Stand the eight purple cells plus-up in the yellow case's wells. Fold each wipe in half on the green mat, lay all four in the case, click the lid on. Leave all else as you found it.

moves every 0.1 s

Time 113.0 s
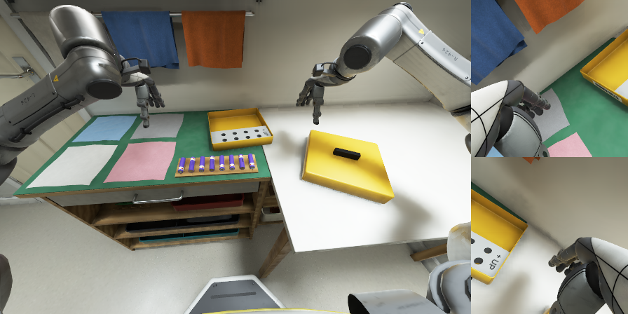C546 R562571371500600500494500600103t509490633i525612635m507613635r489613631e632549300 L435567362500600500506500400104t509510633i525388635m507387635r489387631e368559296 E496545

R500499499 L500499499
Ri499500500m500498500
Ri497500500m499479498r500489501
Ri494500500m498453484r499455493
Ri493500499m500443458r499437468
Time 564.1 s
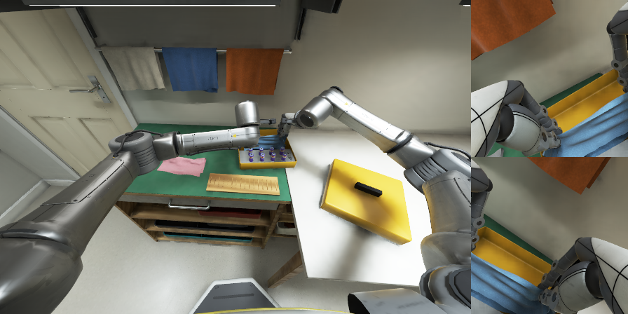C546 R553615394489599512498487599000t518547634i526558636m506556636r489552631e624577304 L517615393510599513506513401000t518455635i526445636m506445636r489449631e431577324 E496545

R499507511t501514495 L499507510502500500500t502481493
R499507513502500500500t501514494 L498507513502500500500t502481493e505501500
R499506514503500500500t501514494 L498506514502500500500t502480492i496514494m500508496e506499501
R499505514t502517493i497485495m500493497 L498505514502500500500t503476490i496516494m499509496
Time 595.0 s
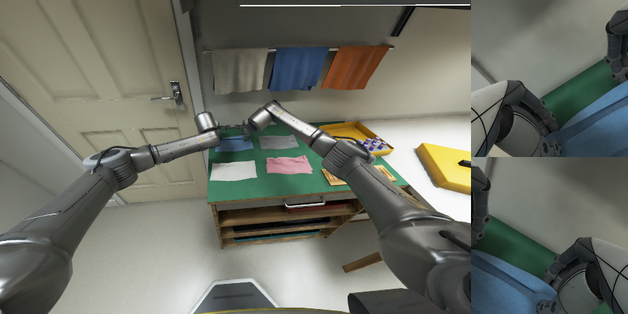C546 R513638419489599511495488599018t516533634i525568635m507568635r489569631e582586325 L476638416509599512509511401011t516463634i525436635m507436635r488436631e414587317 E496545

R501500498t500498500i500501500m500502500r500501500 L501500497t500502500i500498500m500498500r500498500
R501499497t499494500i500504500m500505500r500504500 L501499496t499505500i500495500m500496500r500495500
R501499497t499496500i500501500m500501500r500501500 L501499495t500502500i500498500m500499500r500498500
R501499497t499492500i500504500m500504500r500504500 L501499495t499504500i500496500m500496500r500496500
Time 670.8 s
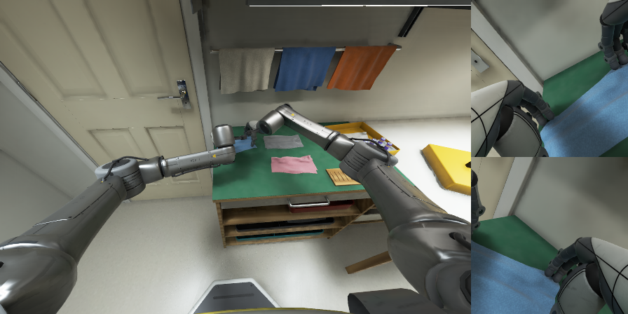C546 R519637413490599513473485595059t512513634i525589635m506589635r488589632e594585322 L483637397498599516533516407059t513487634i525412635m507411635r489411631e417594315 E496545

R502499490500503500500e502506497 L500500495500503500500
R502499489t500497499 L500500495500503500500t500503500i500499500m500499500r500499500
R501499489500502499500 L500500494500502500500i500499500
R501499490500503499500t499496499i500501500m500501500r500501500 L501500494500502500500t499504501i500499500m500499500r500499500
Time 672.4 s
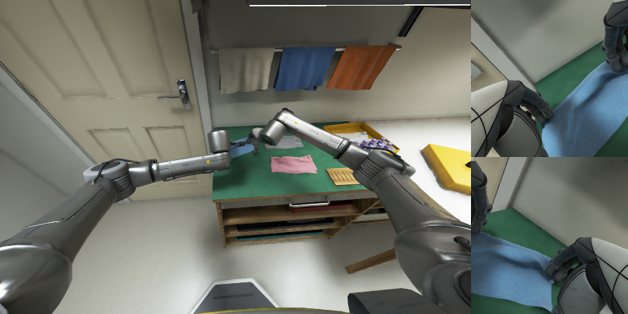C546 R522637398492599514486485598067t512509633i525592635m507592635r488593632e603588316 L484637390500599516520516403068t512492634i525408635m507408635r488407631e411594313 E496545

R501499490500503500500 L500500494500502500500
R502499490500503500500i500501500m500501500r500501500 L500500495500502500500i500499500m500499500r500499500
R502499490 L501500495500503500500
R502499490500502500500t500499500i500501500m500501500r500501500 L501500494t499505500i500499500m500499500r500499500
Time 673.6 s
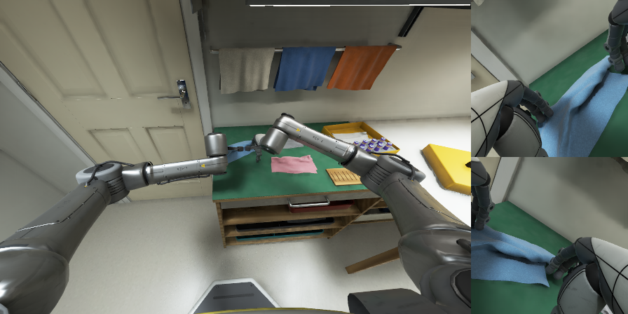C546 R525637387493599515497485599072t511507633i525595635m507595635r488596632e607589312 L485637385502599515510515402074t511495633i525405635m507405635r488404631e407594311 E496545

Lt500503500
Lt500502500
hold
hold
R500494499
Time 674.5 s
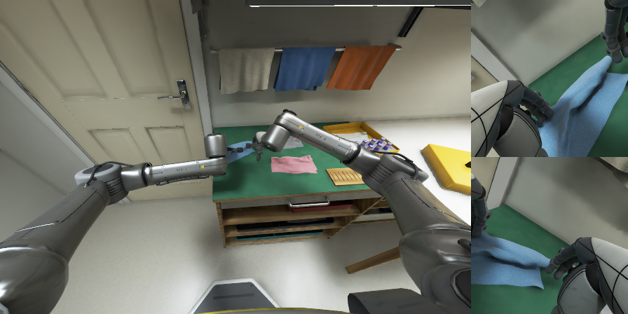C546 R525632386493599515498485599071t512507633i525595635m507595635r488596632e608588313 L485637384502599516509516402073t511495634i525405635m507405635r488404631e406595311 E496545

R493489512497495499500t501511500i500494500m500497500r500494500
R490493516496493500500t500503500i500497500r500498500
R489496518496493500500t500502500i500496500m500495500r500496500 Lt500501501
R489497519496492500500t500501500i500496500m500495500r500495500
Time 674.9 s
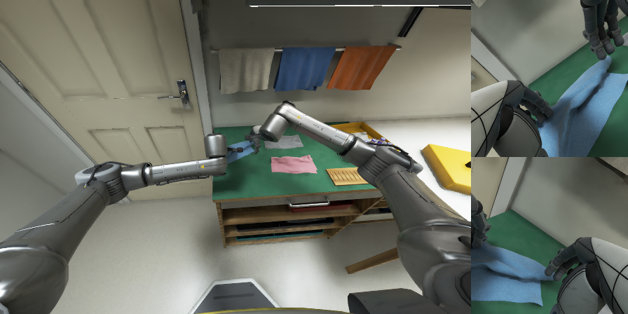C546 R522629392493599509489490599060t513514634i525590635m507591635r488591632e604584317 L485637384502599516509515402073t511494634i525405635m507405635r488404631e406595311 E496545

R489497520496492499500t501504500i500495500m500495500
R490497520496492499500i500495500m500495500r500495500
R489498519497493500500t501504500i500495500m500495500r500495500 Lt500499500i500503500m500501500r500502500
R492500514498495500500i500496500m500495500r500495500 Lt500491500i499507500m500503500r500506500
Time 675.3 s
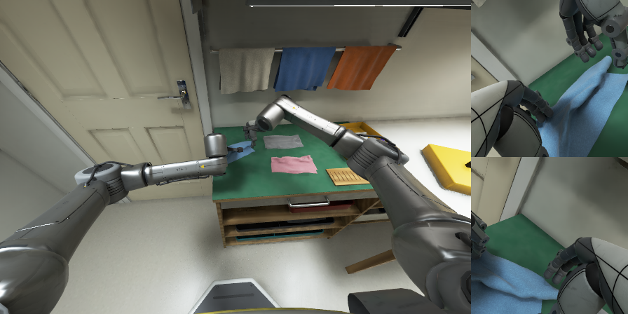C546 R518629401494600502478496597050t513518634i525583635m507585635r488584632e597581322 L485637384502599516509515402072t511494635i525406635m507405635r488405631e406595311 E496545

R494503509t500503500i500497500m500495500r500496500 Lt500484499i499510500m499505500
R497504507500499500500i500499500m500500501 Lt500500499i500496500m500498500r500497500
R497505505t501512498i499493499m500498499 Lt499505499
Rt500501500i500499500m500499500 Lt498510499
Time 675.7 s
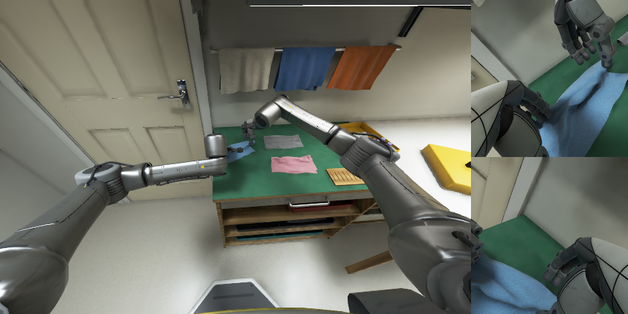C546 R516631404494600500475498597041t514523633i525579635m507581635r488581632e593582323 L485637384502599516509516402066t512488634i525406635m507405635r488405632e406595311 E496545

R500500500t500505500i500497500m500497500 Lt499509499
Rt499496502i500503501m500500501 Lt499509499
Rt499497501 Lt499507500
Ri500502500 Lt499506500
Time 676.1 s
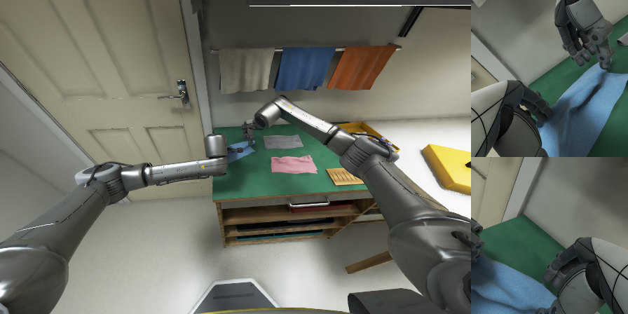C546 R516631404494600501475498597040t514523634i525579636m507580636r488581632e593582323 L485637384502599516509516402074t511494633i525405635m507404635r488404631e406595311 E496545

hold
Lt499504500
R499503499
R499507499 L500500498
R500510499
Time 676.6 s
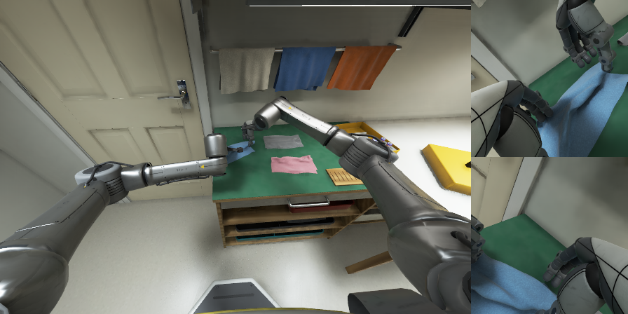C546 R516633405494600501475498597042t514522634i525580635m507580636r488580632e593582323 L485637384502599516509516402074t511495634i525405635m507404635r488404631e406595311 E496545

R500510499 Lt499503500
R500510499
R499508499
R499506499
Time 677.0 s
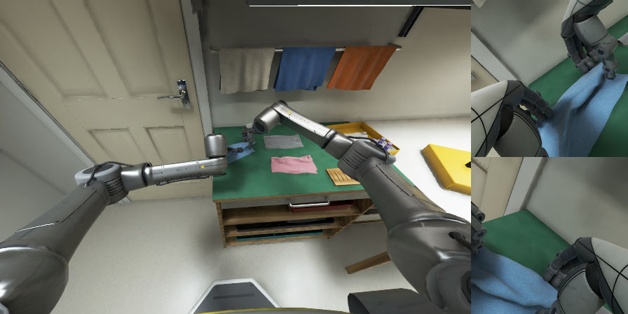C546 R516637405494600501475498597042t514522634i525580635m507580636r488580632e592584323 L485637384502599516509516402074t511494634i525405635m507404635r488404631e406595311 E496545

R500504499e497507498 Lt500503500
R500503499
R500502499
hold
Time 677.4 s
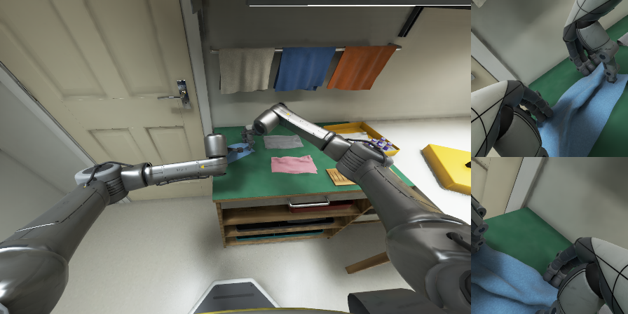C546 R516639405494600501475498597042t514522634i525580635m507580636r488580632e592586322 L485637384502599516509516402074t511494634i525405635m507404635r488404631e406595311 E496545

R500500498
Lt500502499
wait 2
R500500498t500498500i500501500m500501499r500501500
R500500497 Lt500502500
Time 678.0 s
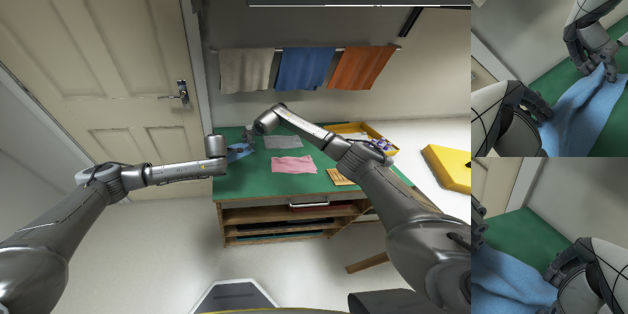C546 R516639404494600501475498597042t514522634i525580635m507581635r488581632e592586322 L485637384502599516509516402074t511494633i525405635m507404635r488404631e406595311 E496545

R500500496t499494500i500504500m500504500r500504500
R500500496t499495500i500502500m500501500r500501500
R500500496t499492500i500504500m500503500r500504500
Rt499494500i500501500m500501500r500501500 Lt500501501
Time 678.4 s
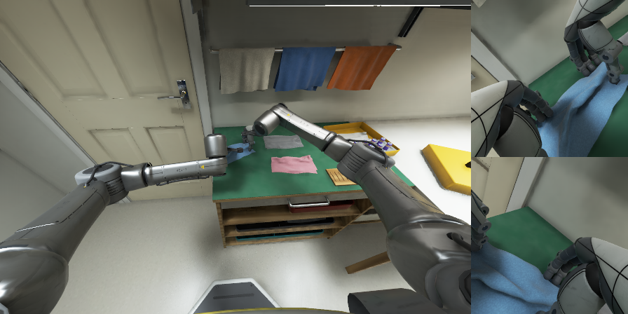C546 R516639403494600501475498597047t514520634i525583635m507583635r488583632e593586322 L485637384502599516509516402074t511494633i525405635m507404635r488404631e406595311 E496545

R500499496t499491500i500504500m500504500r500504500
R501499496t499493500i500501500m500501500r500501500
R501499496t499491499i500504500m500504500r500504500
Rt499495500i500502500m500502500
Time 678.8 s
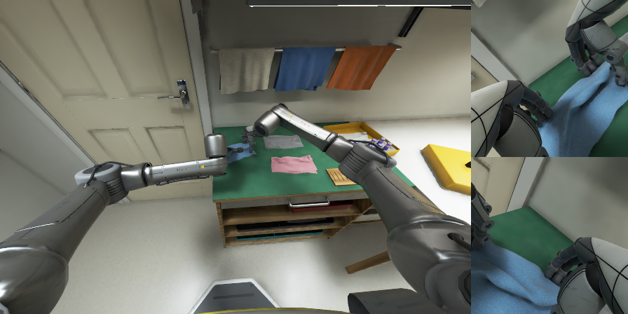C546 R516639402494600501475498597059t512511634i525586635m507587635r488587632e594586321 L485637384502599516509515402073t511494634i525405635m507404635r488404631e406595311 E496545

R500499497t499494500i500505500m500505500r500505500
R500499497t500499500
R500499496t499497500i500506500m500506500r500506500
R500499496t500499500i500503500m500503500r500503500
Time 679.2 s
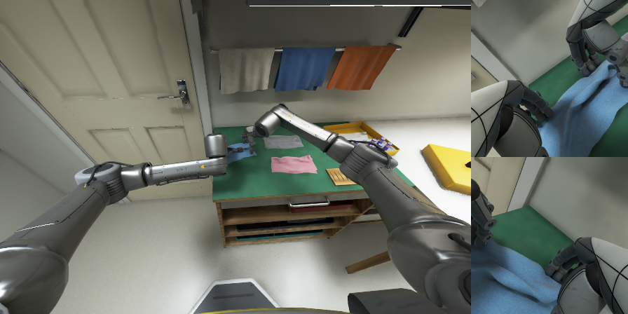C546 R516639401494600501475498597068t512508634i525592635m507592635r488592632e594587321 L485637384502599516509515402073t511494634i525405635m507404635r488404631e406595311 E496545

R501499496t499495500i500505500m500505500r500505500 Lt500501499
R501499497t500498500i500502500m500501500r500501500
R501499497t499494500i500504500m500504500r500504500
R500499497t499497500i500502500m500502500r500502500
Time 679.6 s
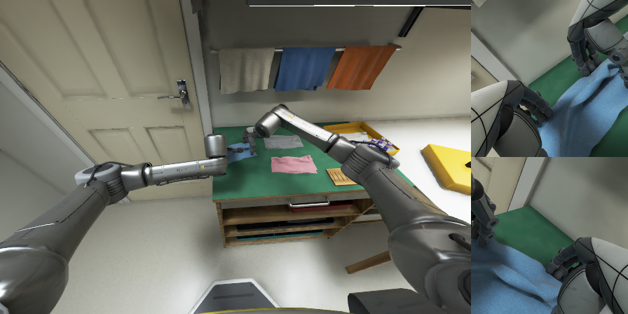C546 R517639400494600501475498597076t511504634i525596635m507596635r488596632e595587321 L485637384502599516509515402073t511494633i525405635m507404635r488404631e406595311 E496545

R500499496t499494500i500504500m500505500r500505500
R500499496t499497500i500502500m500502500r501502500
R500499497t499494500i500505500m500505500r501505500
R500499497t500499500i500503500m500503500r500503500
